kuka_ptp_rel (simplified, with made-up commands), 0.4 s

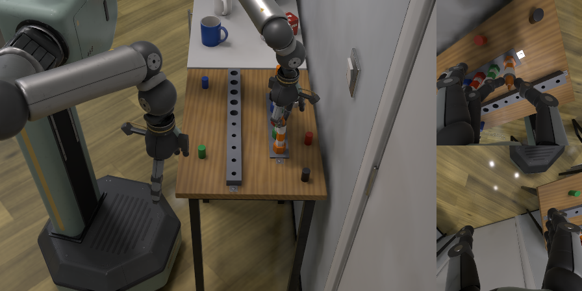R joints 139 57 -128 128 -79 23 64, 418 -301 261, 0 0 -100, 0 100 0, 126, tips 0 -75 145, 23 74 147, 0 74 147, -23 74 147. L joints 108 4 -129 67 -61 30 -135, 636 72 137, -1 1 -100, -34 -94 0, 15, tips 0 17 145, 23 -78 145, 0 -15 146, -23 -77 145. Torso joints 692. Base. Camera 734 -1008 1156, -18 66 -73, 97 25 -1

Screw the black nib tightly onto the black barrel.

R: PTP_REL {A1 -0.04, A2 -0.12, A3 0.03, A4 -0.07, A5 0.03, A6 0.04, A7 0.04}
L: PTP_REL {A1 1.37, A2 2.81, A3 4.83, A4 -0.08, A5 -6.52, A6 -0.84, A7 16.99}
L: GRIP(41.5)
L: SET_thumb({thumb_x 0.0, thumb_y 12.3, thumb_z 0.7})
L: SET_index({index_x 0.0, index_y -20.5, index_z -12.7})
L: SET_middle({middle_x 0.0, middle_y -12.9, middle_z 1.2})
L: SET_ring({ring_x 0.0, ring_y -20.1, ring_z -11.7})
